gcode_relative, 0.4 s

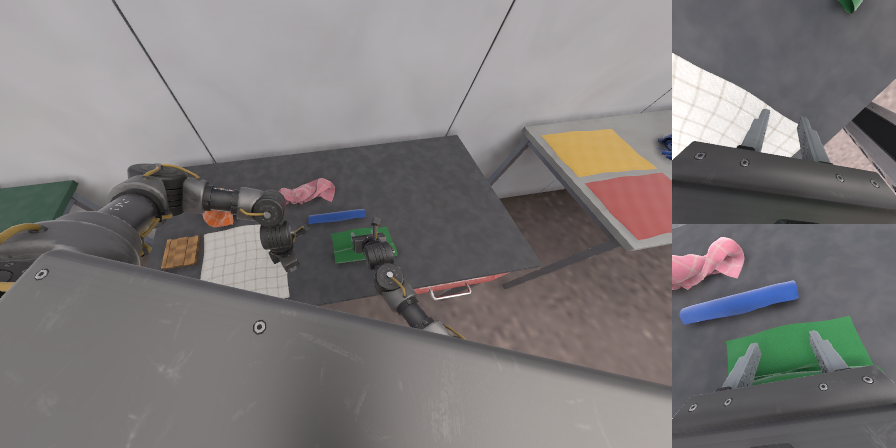R 523 -5 859, 66 25 -71, 35 -94 0, 68. L 350 228 881, 0 0 -100, -74 -67 0, 40. Base. Head 12 60. Camera 117 15 1623, 49 10 -87, 21 -98 0

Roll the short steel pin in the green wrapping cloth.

T1 G91 G1 X-61.9 Y-24.6 Z-0.3
